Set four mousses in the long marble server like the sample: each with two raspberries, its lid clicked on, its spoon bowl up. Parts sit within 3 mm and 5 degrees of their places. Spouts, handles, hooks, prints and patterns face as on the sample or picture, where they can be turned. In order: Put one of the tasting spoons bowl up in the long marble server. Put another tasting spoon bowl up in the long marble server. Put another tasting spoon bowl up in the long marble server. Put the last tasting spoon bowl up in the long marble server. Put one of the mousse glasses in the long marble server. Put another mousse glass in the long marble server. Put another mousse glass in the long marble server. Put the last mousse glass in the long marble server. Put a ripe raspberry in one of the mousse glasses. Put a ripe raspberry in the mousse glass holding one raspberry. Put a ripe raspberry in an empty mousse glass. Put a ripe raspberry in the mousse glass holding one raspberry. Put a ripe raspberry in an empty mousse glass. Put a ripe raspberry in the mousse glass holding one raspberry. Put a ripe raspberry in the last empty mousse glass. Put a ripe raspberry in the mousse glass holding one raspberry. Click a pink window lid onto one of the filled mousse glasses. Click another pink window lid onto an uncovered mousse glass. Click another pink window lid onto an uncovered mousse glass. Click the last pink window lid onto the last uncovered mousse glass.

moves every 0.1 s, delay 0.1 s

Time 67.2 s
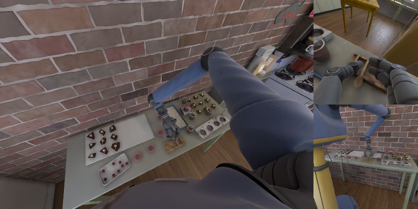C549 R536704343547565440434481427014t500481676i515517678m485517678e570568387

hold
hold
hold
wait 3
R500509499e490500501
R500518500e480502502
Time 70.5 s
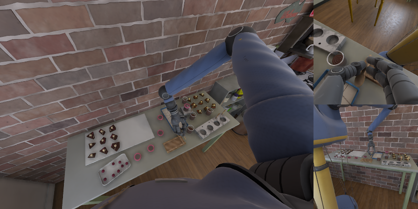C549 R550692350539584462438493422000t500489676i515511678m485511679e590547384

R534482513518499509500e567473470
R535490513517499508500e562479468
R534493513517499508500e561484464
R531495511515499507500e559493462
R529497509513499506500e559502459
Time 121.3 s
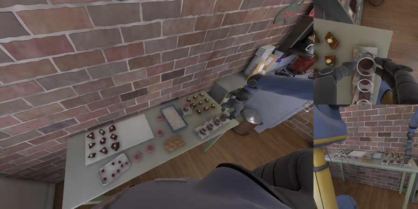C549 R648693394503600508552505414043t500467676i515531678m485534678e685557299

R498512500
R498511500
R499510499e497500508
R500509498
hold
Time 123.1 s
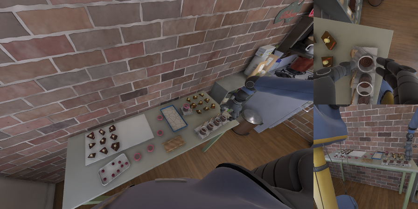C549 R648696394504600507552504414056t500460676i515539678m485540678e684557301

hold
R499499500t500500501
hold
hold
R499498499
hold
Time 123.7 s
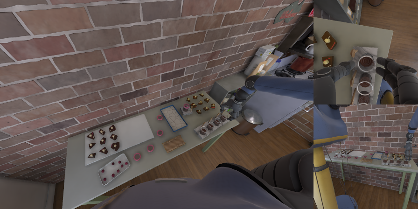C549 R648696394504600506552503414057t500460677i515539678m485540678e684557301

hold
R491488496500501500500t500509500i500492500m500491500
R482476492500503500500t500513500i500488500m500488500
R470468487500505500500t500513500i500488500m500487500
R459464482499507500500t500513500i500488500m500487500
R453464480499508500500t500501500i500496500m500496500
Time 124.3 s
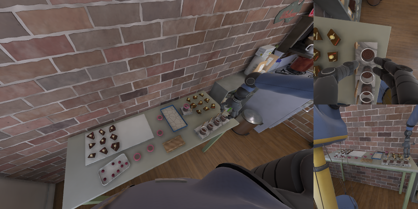C549 R641687391504600507548504412035t500471677i515529678m485529678e684556299

R450469479499508500500t500509497i500493498m500493498
R446480478498508501500t500504500i500497500m500496500e494496516
R443489477498508501500i500496500m500495500e491496523
R442495476498508501500t500501501i500497501e489497528
R443498476499508501500t500507497i500495498m500494498
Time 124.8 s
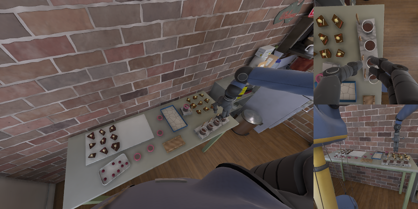C549 R613675380505600505534503406017t500480676i515521678m485520678e682555305

R442498475499508500500t500517493i500487496m500487495
R442499474498507500500t500499500i500499500m500500501
R441499475499507501500t500493503i500503502m500504502
R442499476499508501500e474500541
R442499476499508501500e469500544
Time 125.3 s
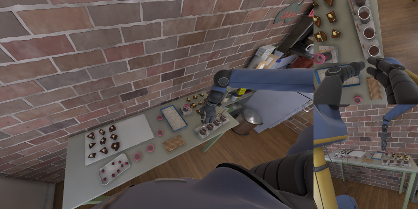C549 R582673366505600503520502402008t500485675i515515677m485515677e672554325

R442499477499508501500e464503545
R443499476499508500500e459504547
R443498475499508500500e453505547
R442498475499508501500e451506544
R442499475499508501500e447508542
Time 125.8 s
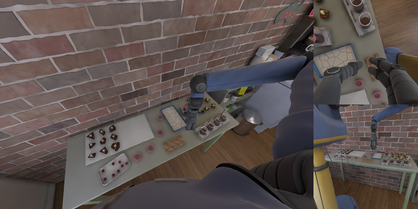C549 R551673353505600502504502400014t500481677i515518678m485517678e648555354

R444499476499507500500e443508540
R444499477499507500500e441508537
R446499477499508501500e440508530
R446499476499508500500e439506529
R444498476499507500500e433507525
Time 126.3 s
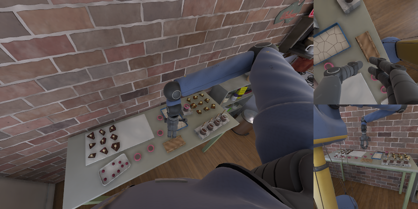C549 R521674340505600500489500401014t500481677i515518678m485517678e612559377

R443499476499507500500e432509520
R442499476500508501500e434507516
R443500475500508501500
R443498476499508500500
R444499476499508500500
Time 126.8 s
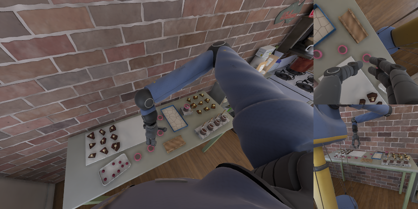C549 R493674328505600498476499403014t500481677i515518678m485517678e570563388

R446499477500507501500e441504500
R449499478500507501500e440485498
R450500478500507500500e441482496
R449501479499507500500e443489491
R449507478499507500500e440476488
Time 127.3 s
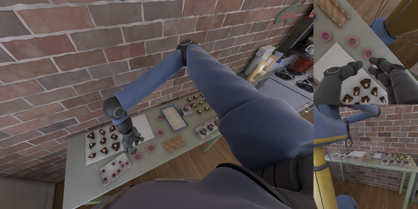C549 R464674315505600496462498407014t500481677i515518678m485517678e532560387

R451519480500508501500e440478485
R454531482500508501500e453507484
R460540483499508501500e466532486
R465543485499508501500
R469544486499507501500
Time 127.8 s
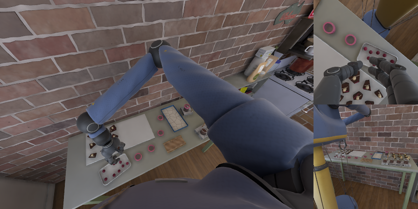C549 R436687304505600494448498415014t500481677i515518678m485517678e502560378

R474537489500506501500
R484529492e494536491
R492520496501502501500
R498510499
hold
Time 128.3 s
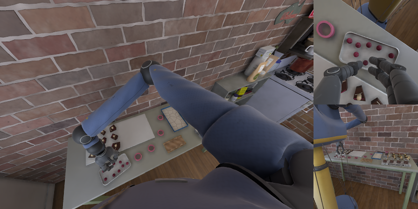C549 R424704298505600493440497420014t500481677i515518678m485517678e493579371

hold
hold
hold
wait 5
R501500499
hold
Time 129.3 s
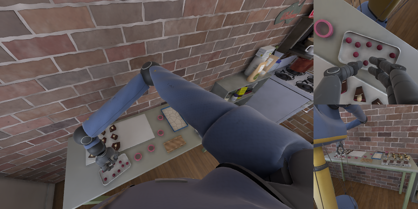C549 R424706298504600493440497420014t500481677i515518678m485517678e493579371

hold
R499505498
R499511497499500499500
R500512497
R500509499
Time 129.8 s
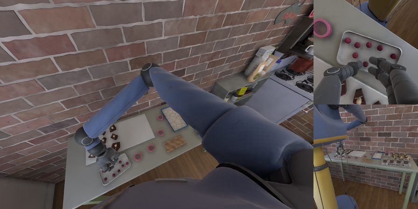C549 R424709298505600493440497420014t500481677i515518678m485517678e493581371

hold
R500501499
hold
hold
Rt500504500i500496500m500496500
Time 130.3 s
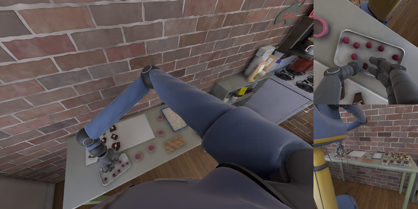C549 R424712298505600492440497420014t500481677i515518678m485517678e493583370

Rt500505500i500495500m500495500
Rt500505500i500495500m500495500
Rt500505500i500495500m500495500
Rt500502500i500495500m500499500
Rt500499500i500495500
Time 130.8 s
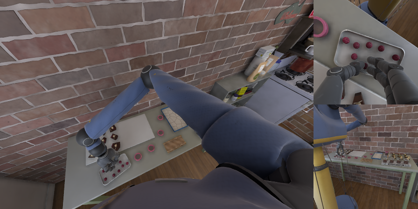C549 R424711298505600492440497420003t500486677i515512678m485513679e493583370

R500499499t500502499i500499500m500497499
Rt500503499i500500499
Rt500504499
hold
Rm500497499
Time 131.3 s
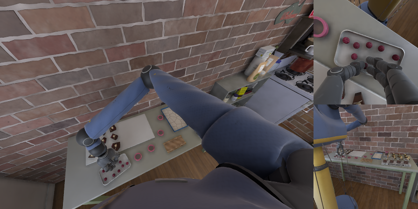C549 R424711298505600492440497420001t500487677i515509677m485513679e493583370

hold
hold
R504489499
R510479500500500501500
R526476503
R543478505499500501500e540484521
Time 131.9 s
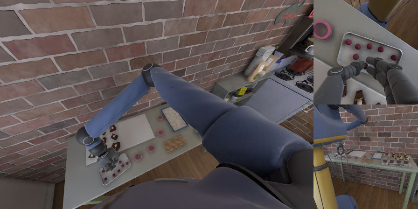C549 R426707298504600493440496420001t500487677i515509677m485513679e496580372

R553482510498500502500e553485523
R557486513498499502500
R558490516
R557493517499500501500
R557495518498500502500e575492513
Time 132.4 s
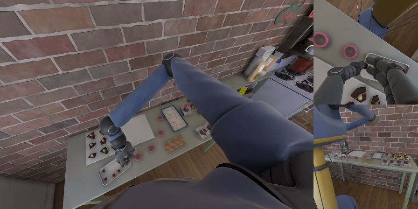C549 R450699303500600491440493420001t500487677i515509677m485513679e523574384

R556496518e574491509
R554496518499500501500e575490505
R552496517498500501500e577490500
R552496517498500501500e580491495
R551496516499500501500e578490491
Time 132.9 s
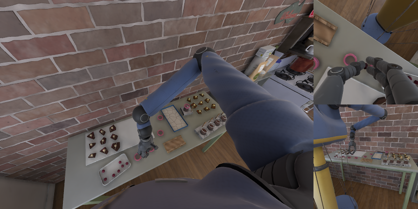C549 R484696315497599488441488420001t500487677i515509677m485513679e564569388

R551496517499500501500e578490485
R550496517499500501500e580488481
R550496517499500501500e579487476
R551496516499500501500e578488470
R550495516499500501500e574487466
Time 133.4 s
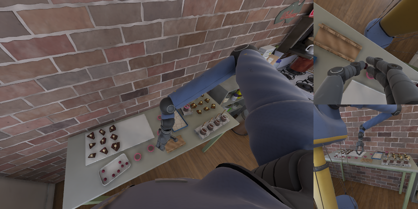C549 R510695325494599486441485420001t500487677i515509677m485513679e606563379

R551495517499500501500e573486461
R550496517499500501500e568489457
R552496518499501502500e566488451
R553496517e561489450
R554495517499500501500e554490449
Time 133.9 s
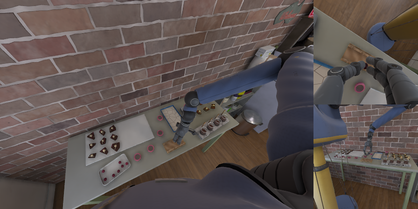C549 R538694335490598484442481421001t500487677i515509677m485513679e644557357

R555494518499500501500e548492447
R555496518499500501500e544496447
R555496519499500502500e540503446
R552495521e534512447
R551495522499500501500e527511455
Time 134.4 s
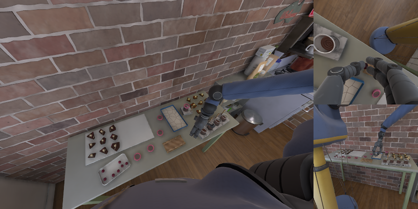C549 R571691347485597481443476422001t500487677i515509677m485513679e670553328

R544494522499500501500
R535495521
R524500515500500500500
R514504509
R506503504500500499500
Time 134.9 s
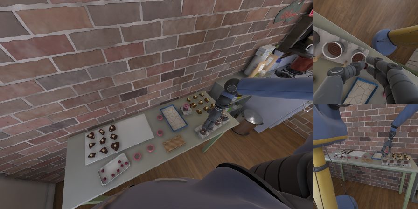C549 R593689359482596480443473422001t500487677i515509677m485513679e679555312

hold
hold
R499498498
hold
hold
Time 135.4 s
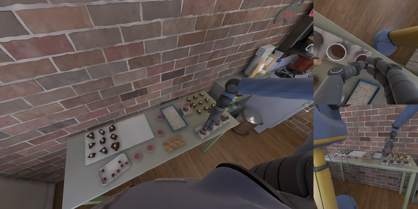C549 R595690360483596480443474422001t500487677i515509677m485513679e679555312

hold
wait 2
R498498498
hold
R498498499
hold
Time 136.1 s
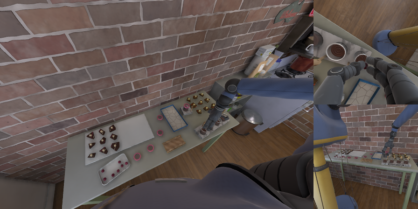C549 R595690360483596480443474422001t500487677i515509677m485513679e679555312

hold
R500506499
R501513498
R500509498
hold
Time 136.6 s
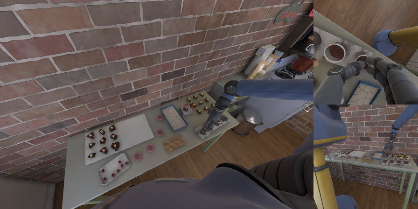C549 R595693360483596479443473422001t500487677i515509677m485513679e678556314

hold
hold
Rt500501500m500498499
Rt500499500m500499500
Rt500498500i500502500m500502500
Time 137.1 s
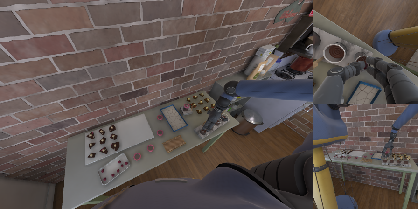C549 R595693360483596480443474422001t500487677i515509677m485513679e678556314

Rt500497500i500503500m500503500
Rt500496500i500505500m500505500
Rt500495500i500506501m500505500
Rm500503500
Ri500503501
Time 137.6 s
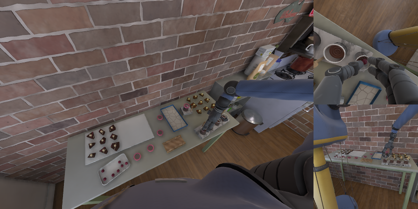C549 R595693360483596480443474422012t500482677i515515678m485518679e678556314

Ri500502500
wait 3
R493490497
R484482493
R467487486501500499500e493496514
R451498479501501498500
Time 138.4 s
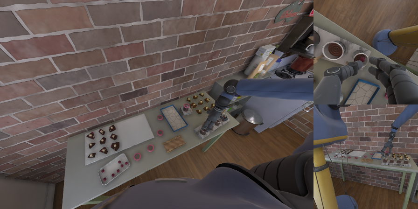C549 R592690359483597480443474422015t500480677i515517678m485518679e678555313

R444503477501501497500m500500499
R444504476501501498500
R444504476501501498500e472508540
R444503476501502498500e468507543
R444503475501502498500e462509545
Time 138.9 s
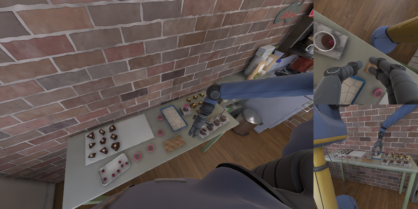C549 R564692347487598482440478423015t500480677i515517678m485518678e666558334

R445504475e458513543
R445503475501501499500e454513543
R446503475501501498500
R448503477501501498500
R449504477501501499500
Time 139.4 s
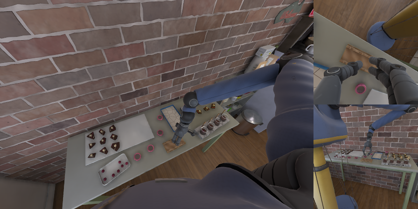C549 R534694333491598485437482424015t500480677i515517678m485518678e638565361

R451503477501501499500e440514532
R452503477501501498500
R451503478501501498500
R451503478501501499500e433515520
R451503478502501499500e432514517
